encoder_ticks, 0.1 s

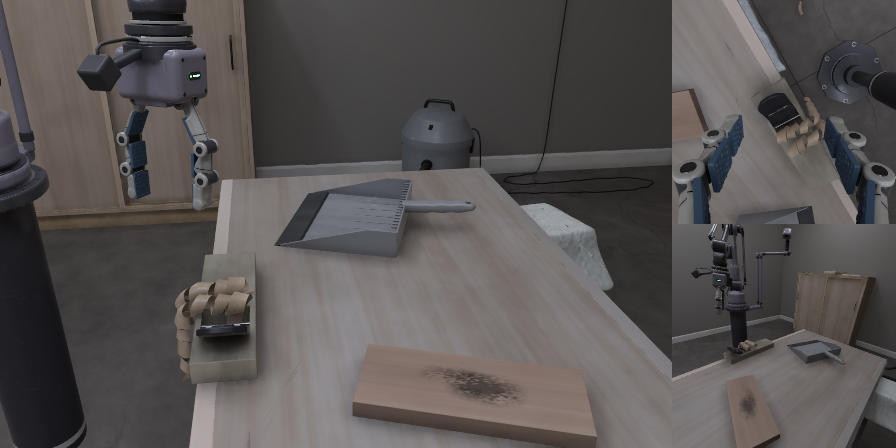R joints 35 5 120 -6 89 -94, 297 -242 972, -4 -10 -99, -86 52 -2, 71. Camera 399 -857 1218, 11 89 -43, 99 -12 0
2451,2103,3411,1979,3056,975,71

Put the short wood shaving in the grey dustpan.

2413,2115,3461,2000,3066,1121,63
